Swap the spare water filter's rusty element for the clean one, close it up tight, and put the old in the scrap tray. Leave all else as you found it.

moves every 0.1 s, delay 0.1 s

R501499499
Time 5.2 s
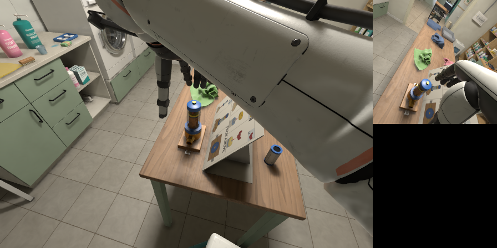C545 R495572353500600500548500588136t521485675i530648677m506649678r482650673l460647646e547531242

R501498499
R501494500e500495500
R501488500e500488500
R501483499e500482500
R501479499e500480500
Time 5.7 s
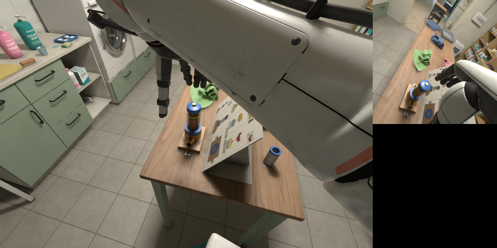C545 R495572353500600500548500588136t521485675i530648677m506649678r482650673l460647646e546531242

R501475499e499479501
R501472499e499479501
R501475499e499479501
R501479500e500479501
R501479500e500479500
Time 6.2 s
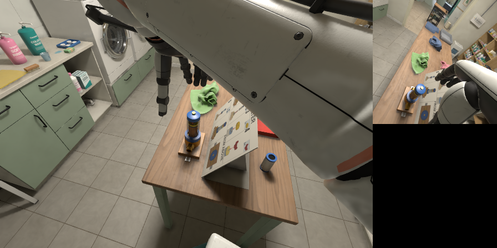C545 R495570353500600500548500588136t521485675i530648677m506649678r482650673l460647646e546531242

R501478499e500479500
R501480499e500479500
R501479499e500479500
R501479500e500479500
R501477500e500479500
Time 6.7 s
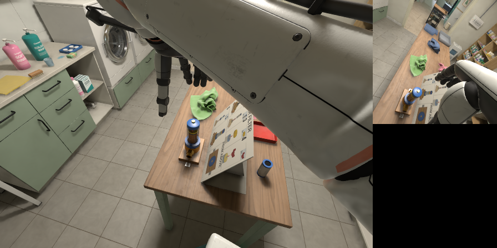C545 R495570353500600500548500588136t521485675i530648677m506649678r482650673l460647646e546531242

R501478499e500479500
R501478499e500479500
R501479499e500479500
R501479499e500479500
R501479499e500479500
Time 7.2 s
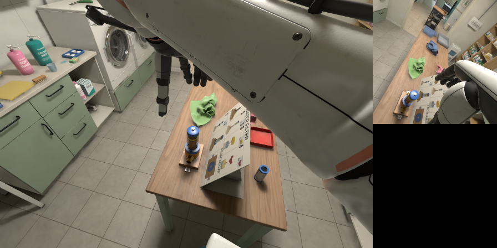C545 R495570353500600500548500588136t521485675i530648677m506649678r482650673l460647646e546531242

R501479499e500479500
R501478500e500479500
R501480500e500479500
R502484499e501479499
R502489499e501484499
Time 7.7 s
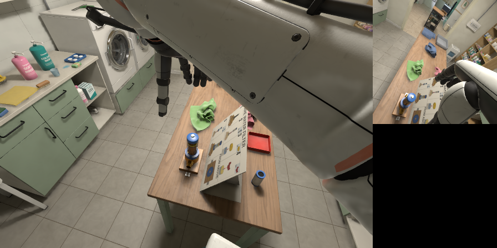C545 R495571353500600500548500588136t521485675i530648677m506649678r482650673l460647646e546532242

hold
hold
hold
hold
hold
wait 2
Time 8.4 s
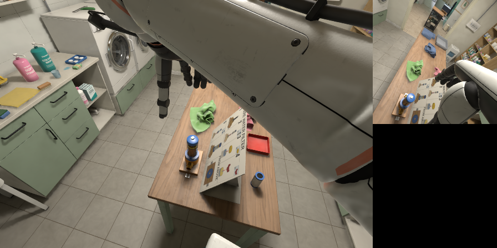C545 R495572353500600500548500588136t521485675i530648677m506649678r482650673l460647646e547531242

Ri501500500m501500500r500478502l501493503
Ri503500500m502500500r501439488l503462509
Rm503500500r503412448l509419487
Ri503501500r503433425l509417448
Rr502471437l506452433
Rr501497471l502489456
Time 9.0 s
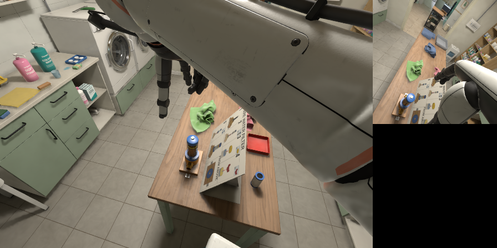C545 R495572353500600500548500588136t521484675i534649677m509649678r485556611l469556617e547531242

Rl500502483
R501500499t500501501i500498501m500498500r501501497l501501494
R503508503500504500500t500507502i500493501m500493500
R505519508500509500500t500512502i500488501m500488500
R506530513500513500500t500513501i500489500m500488500
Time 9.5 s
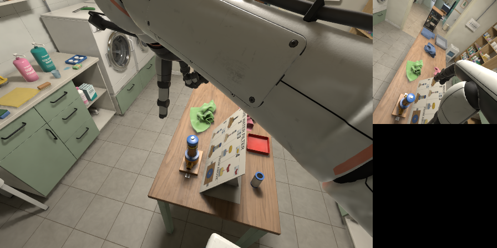C545 R495573353500600500550500587136t521486676i534645678m509647678r486557594l470555585e546531243

R508537516500516500500t500510500i500490499m500488500
R509540517500517500500i500490500m500488500
R510541518501518500500i500489500m500488500
R510542518501519500500t500501498i500488500m500488500
R509542518500518500500t500508499i500489500m500488500
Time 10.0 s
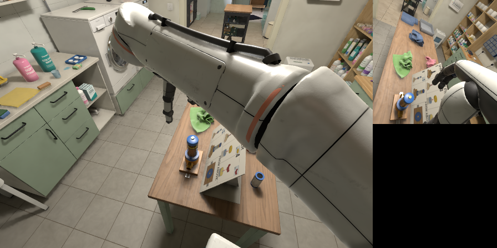C545 R500596363500600500576500565103t521501677i534624678m509625678r486557594l470555585e538533254

R509542518500518499500t500511500i500495500m500495500
R509542518500518499500t500511500i500495500m500495500
R508541517501518500500t500512500m500497500
R509541517501518500500t500504500
R509541517500518500500t500499500
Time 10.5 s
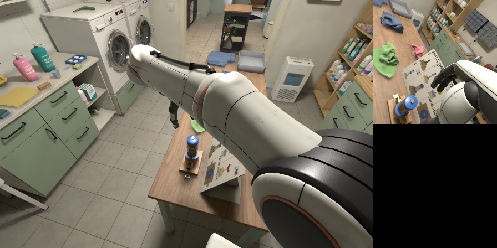C545 R504619373500600500594500535077t521516677i534614678m509614678r486557594l470555585e529539271

R508538516500516500500t500502500i500499500
R507533512501514500500t500509499i500496499m500496499r499500499l500500499
R505530509501512500500t500501500i500499500m500499500r499500500l500501500
R504523505500510500500t500501500l500500501
R502518502500508500500r500500501l500500501
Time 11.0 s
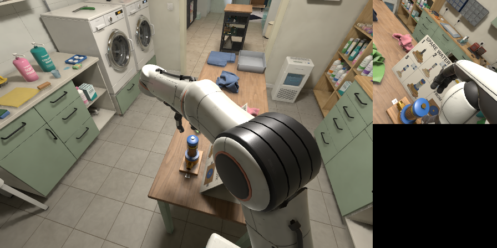C545 R508638380500600500600500508071t521520676i534612678m508612678r486557593l470556584e524548285

R501509501t500501500
R501503499
hold
hold
hold
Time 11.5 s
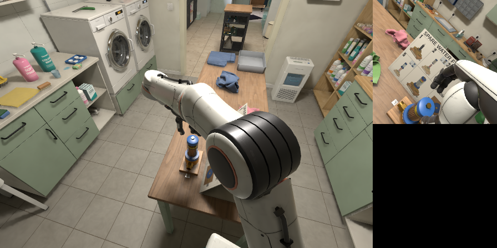C545 R508642381500600500600500503072t521519677i534613678m509613678r486557594l469556585e523550287

hold
hold
R501498498
R501498498500501500500
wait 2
R501504497500506500500
R502509496500513500500
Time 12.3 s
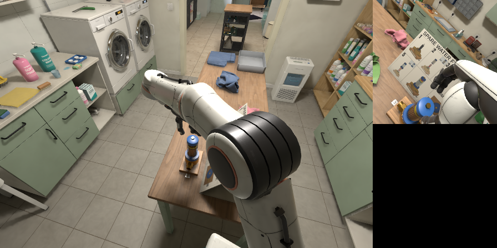C545 R508642381500600500600500501072t521519677i534613678m509613678r486557594l469556585e523550287

R502511497500515500500
R502511497500515501500
R502511497500515501500
R502511498500515500500
R501511498500515500500
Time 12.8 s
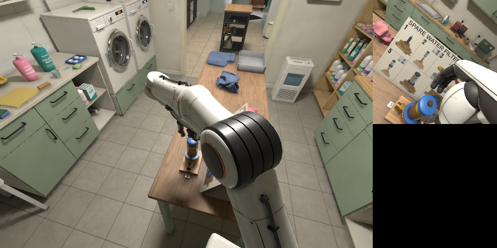C545 R509648379500600500596500473072t521519677i534613678m509613678r486557594l469556585e521557295

R501511498500515500500
R501511499500515501500
R501510499500516501500
R501506499500523500500
R501501499500530500500
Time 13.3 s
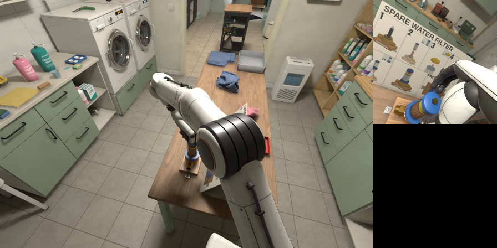C545 R509654379500600501585500448072t521519677i534613678m509613678r486557594l469556585e520563300

R501500500499534501500
R501500499499532502500
R501500499500520501500
hold
hold
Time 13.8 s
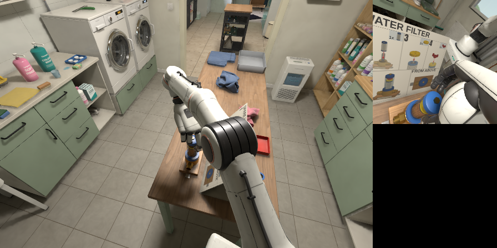C545 R509655379500600500546500411072t521519677i534613678m509613678r486557594l469556585e523573310

hold
Rt500503500i500497500m500497500
Rt500505500i500495500m500495500
Rt500505500i500495500
Rt500505500i500495500m500495500
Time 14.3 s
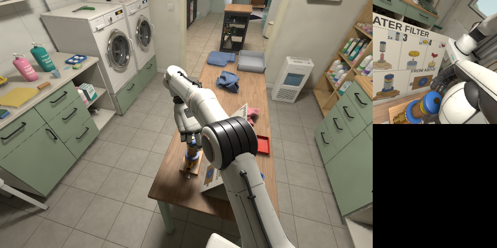C545 R509655379500600500547500412064t521523677i534608678m508608678r486557594l469556585e524573310

Rt500504500i500495500m500495500
Rt500504500i500495500m500495500
Rt500504500i500495500m500495500
Rt500504500i500495500m501495500
Rt500504500i500495500m501495500
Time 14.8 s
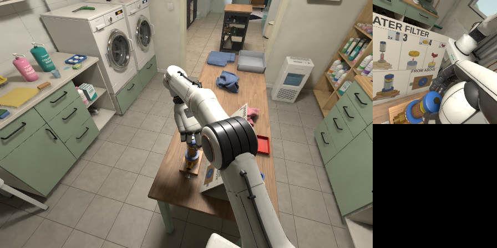C545 R509655379500600500547500412052t522528677i534602678m508602678r486557594l469556585e524573310

Rt500499500i500495500m501500500
Rt500501500i500499500m500499500
Rt500513498i499495499m499494498r500500498l501500498
Rt502526494i499490497m499487496r500500496l501500496
Rt503534491i498484496m499483494r500500496
Rr500500496l501501496
Rt503533491i498484496m500483494r500500496l501501496
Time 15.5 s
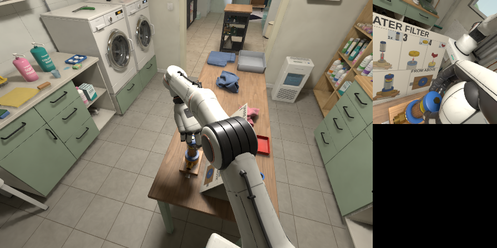C545 R509655379500600500547500412046t522531676i534598678m509600678r486557590l470556582e524573310

Rr500501496
Rr500501496l500501497
Rr500501496l500501497
R501499498500499500500
R500499499500493500500r500501496l500501497
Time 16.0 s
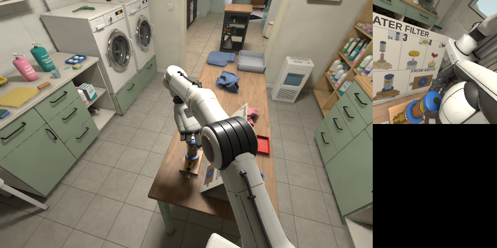C545 R509655379500600500547500412046t522531676i534598678m509600678r486558584l470557577e524573310

R499499499500485500500
R499499500500482500500
R500499500501479500500t497532492i498483496r499502498l500501498
R500499500501466500500
R500498500501453499500
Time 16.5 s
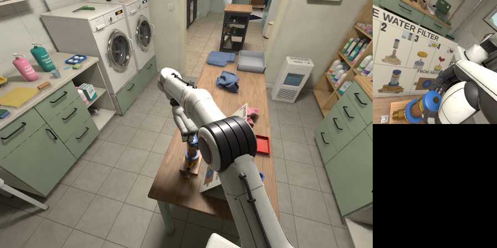C545 R509655379499600500572500430045t526532677i534599678m509599678r486559580l469559573e521566304

R499498500501447499500
R499498499501447499500
R500498498501448499500
R500498497501450499500
R500498497501449500500
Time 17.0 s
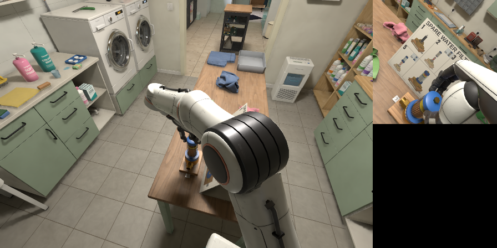C545 R509655380500600500598500519046t522531677i534597678m509599678r486560579l469559572e524547283

R501498497501449500500
R501498497501451500500
R501499496501452500500
R502499496502459500500
R502498497502468500500
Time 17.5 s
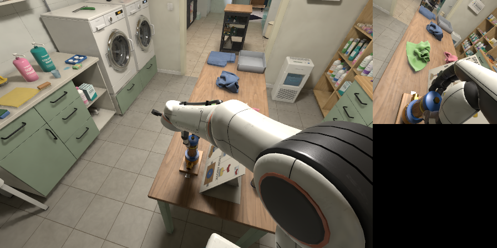C545 R508655379500600499544501590046t522531677i534598678m509599678r486560579l469559572e537536266

R502499497501474500500
R503499497500476501500
R503499497500478501500
R503499497501483500500
R503499497501486500500
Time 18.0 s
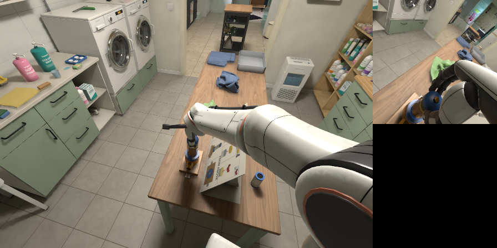C545 R508654379500600500498500600046t522532677i534598678m509600678r486560579l469559572e541534262

R503499497500487501500
R503499498500488501500
R502499498500488500500t499531491r500501500
R503499498500488500500
R503499498500487501500
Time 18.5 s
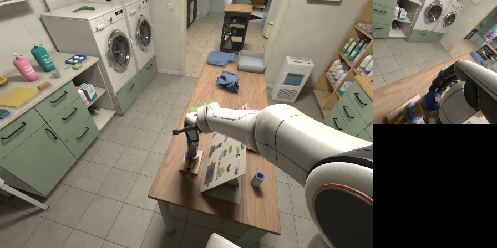C545 R508654379501600500475500597046t522532677i534598678m509600678r486560579l469559572e543534263

R503499498500487501500
R503499498500486500500
R502499498500484500500
R502499498500483501500
R503499499500483501500
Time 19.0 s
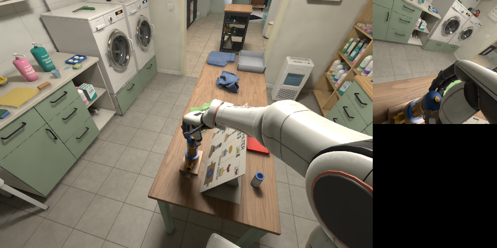C545 R508654379501600500450500586046t521533677i534598678m509601678r486561580l469559572e545535266

R503499499500484501500
R502498499500484500500
R503498499500477500500
R503498499500468500500
R503498500499462501500
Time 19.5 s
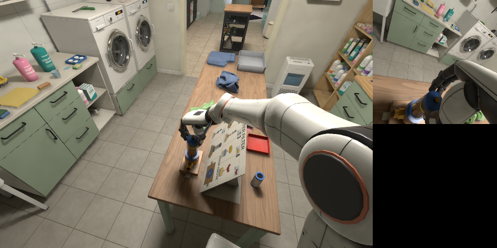C545 R508654379501600501425500566046t521533677i534598678m509601678r486561580l469559572e546537271

R503498500499457501500
R503498500499455500500
R502498500499470500500
hold
R502498500
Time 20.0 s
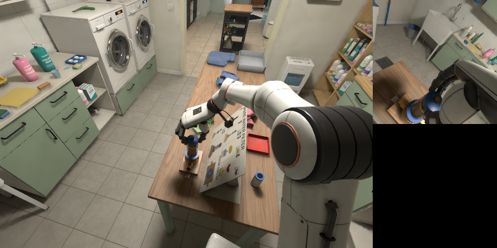C545 R508654378500600501400500499046t521532677i534598678m509600678r486561580l469559572e546547289

R502498500500500500500
hold
Rt502531491i497482495
Rt502525494i498486497m499485496
R501498500500501500500t500510499i499495499m500494499
R501498500500502500500t500499500i500501500m500501500
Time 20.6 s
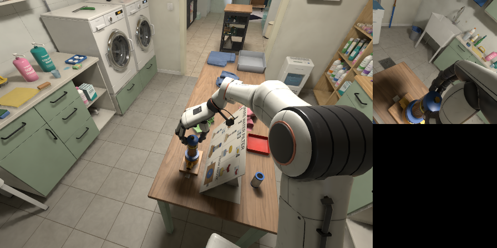C545 R508654378500600500400500499046t521532677i534598678m509601678r486561580l469559572e546547290

R501498500500503500500t500499500i500501500
R502499500500503500500t500499500i500502500m500502500
R502499500500503500500t500498500i500502500m500502500
R501499499501503500500t500496500i500506500m500504500r500499501l500499501
R501499498501503500500t500493499i499510499m500508499r500500505l501498505
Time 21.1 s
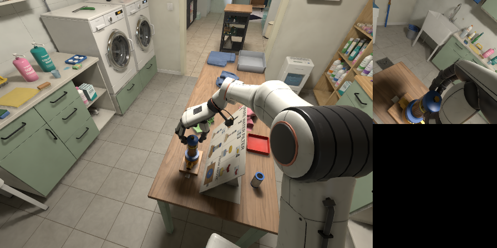C545 R509654379500600500400500504054t521529677i534603679m509605679r486560580l469559572e547546288

R500499498500504500500m500506499r500498505l501498504
R500498499500517500500t500497500i499503500m500502500r500497509l501498508
R499498499500531500500i500499500r500499506l500499505
R500498497501538500500r500500505l500500504
R500499497501540500500r500500503l501500502
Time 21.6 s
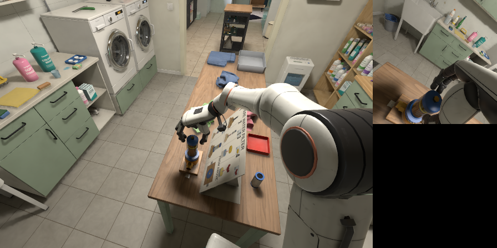C545 R509654379500600499410501544065t521523677i534609678m509609678r486558590l469556581e546540279

R500499498501536500500r500500503l501500502
R499498499502527500500l501500502
R499498499502521500500r500499502l500500502
R500499498501518499500l500499502
R500499498501517499500
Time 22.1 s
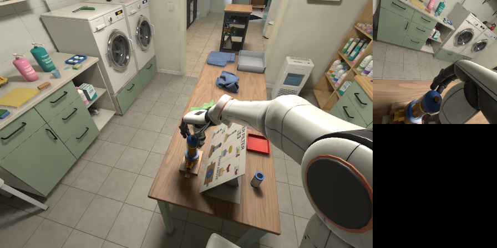C545 R508654379499600499443500582064t521523677i534609678m509609678r486557593l469556584e545536267

R500499499501517499500
R500499499501516499500l501500500
R500499499500514500500
R500498499500513500500
R501499499500513499500
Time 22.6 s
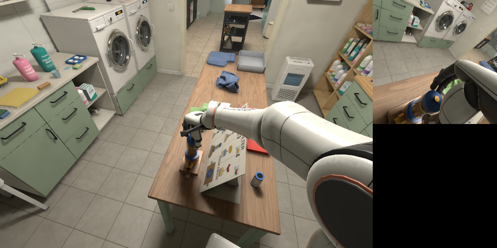C545 R508654379499600499469500595064t521523677i534609678m509609678r486557594l470556585e543535263

R500500498501512499500
R500500499501512499500
R501499499500512499500
R501499499500512499500
R501499500500514499500
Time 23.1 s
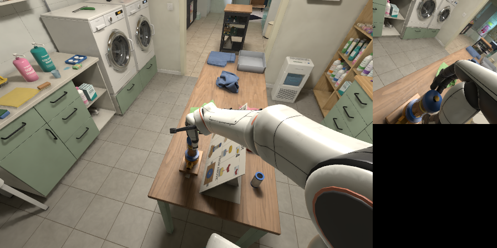C545 R508654379499600500492500600064t521523677i534609678m509609678r486557594l470556585e542534262

R500499500500518499500
R500499500500520500500
R500499499500520500500
R501499499500520499500
R501499500500528499500
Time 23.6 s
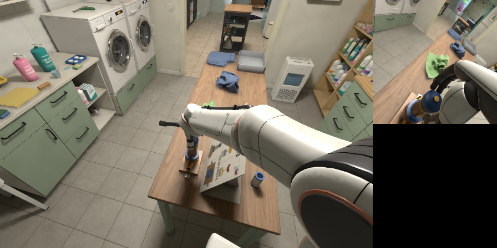C545 R508654379499600500528500596064t521523677i534609678m509609678r486557594l470556585e538535264

R500500500500539499500
R499500500500546499500
R499500499499548499500
R500501499498549499500
R500501499498550500500
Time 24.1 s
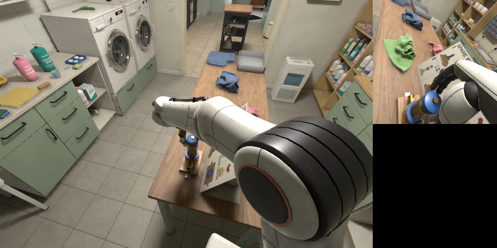C545 R508654380499600502590500543064t521523677i534609678m509609678r486557594l470556585e527543278

R500501499498550500500
R500502498498550500500
R500502498498551501500
R500502499498551501500
R501501499498550501500
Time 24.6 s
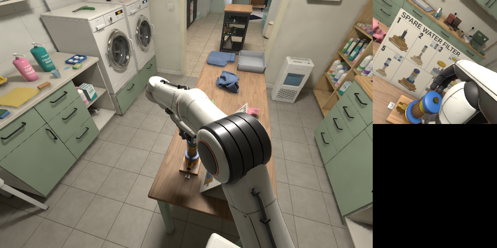C545 R509654380501600502587500450064t521523677i534609678m509609678r486557594l470556585e520562300

R501502499499551502500
R500501499499541502500
R500501498499520502500
R499500498499505502500
hold
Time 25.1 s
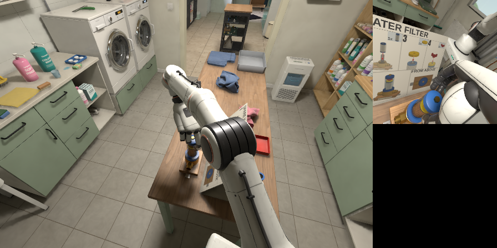C545 R509654380501600501546500411064t521523677i534609678m509609678r486557594l470556585e523573310

hold
R500499498500499501500t501505500i500495500m499494499
R500499498500498500500
R501499498500497500500t500505500m500494500
R500499498500497500500t500504500i500496500m500495500
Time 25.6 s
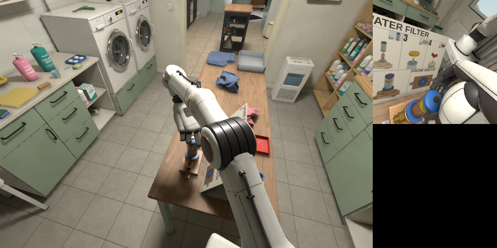C545 R509654380500600500548500413055t521528677i534604678m509604678r486557594l470556585e523573310

R500499499500497500500t500504500i500496500m500501500
R501500499500495500500t500504500i500496500
R501499499501481500500t500504500i500501500
R500499498501464500500t500501500i499500500m500499500
R499498497500455500500t501511498i499494499m500494499r500501498l500500498
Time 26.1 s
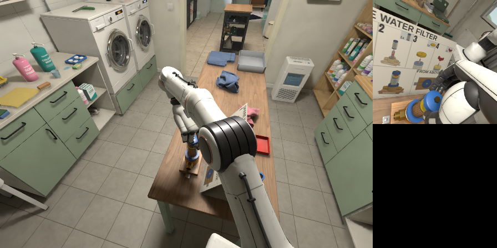C545 R509654380499600500572501431051t522532677i534603678m509605678r486557594l470556585e521568305

R500498497500450499500t501523494i499488498m500488497r500500496l500500496
R500497497501449499500t502533490i499484496m500485495r500500496l501500496
R500497497501449499500m500487496r500500496l501501496
R501497498501450499500t501533491i498484497m500485496r500500496l501501496
R502497498501449499500r500500496
